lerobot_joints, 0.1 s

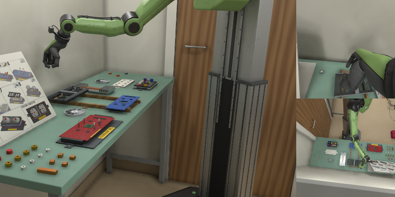R joints 35 25 58 -74 66, 611 -445 173, 12 20 -97, 28 -95 -16, 12, tips 18 28 106, 18 67 108, 6 43 74, -10 40 66. Torso joints 873. Base. Camera 1002 962 454, -53 -80 -28, -84 54 3
{"j1.pos": 34.8, "j2.pos": 25.1, "j3.pos": 57.7, "j4.pos": -74.2, "j5.pos": 66.1, "grip.pos": 13, "thumb_x.pos": 17.7, "thumb_y.pos": 27.5, "thumb_z.pos": 106.4, "index_x.pos": 17.6, "index_y.pos": 66.9, "index_z.pos": 108.1, "middle_x.pos": 6.5, "middle_y.pos": 43.1, "middle_z.pos": 74.0, "ring_x.pos": -10.1, "ring_y.pos": 40.4, "ring_z.pos": 65.9, "t1.pos": 872.9, "forward.pos": 0.0, "left.pos": 0.0, "turn_left.pos": 0.0}

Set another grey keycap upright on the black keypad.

{"j1.pos": 38.2, "j2.pos": 23.3, "j3.pos": 54.4, "j4.pos": -62.9, "j5.pos": 55.8, "grip.pos": 13, "thumb_x.pos": 17.4, "thumb_y.pos": 27.7, "thumb_z.pos": 107.1, "index_x.pos": 17.7, "index_y.pos": 66.2, "index_z.pos": 108.0, "middle_x.pos": 6.5, "middle_y.pos": 43.1, "middle_z.pos": 74.1, "ring_x.pos": -10.1, "ring_y.pos": 40.4, "ring_z.pos": 66.0, "t1.pos": 872.9, "forward.pos": 0.0, "left.pos": 0.0, "turn_left.pos": 0.0}
